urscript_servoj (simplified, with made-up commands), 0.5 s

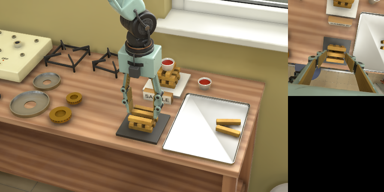R joints -51 41 112 0 27 -38, 474 558 85, 0 0 -100, 100 -1 0, 83. Torso joints 157. Base. Camera 960 -603 1131, -30 73 -62, 94 35 -4
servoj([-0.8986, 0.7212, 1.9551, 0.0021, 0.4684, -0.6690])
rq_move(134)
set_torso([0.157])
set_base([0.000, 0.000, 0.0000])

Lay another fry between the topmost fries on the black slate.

servoj([-0.8987, 0.7271, 1.9553, 0.0019, 0.4624, -0.6688])
rq_move(118)
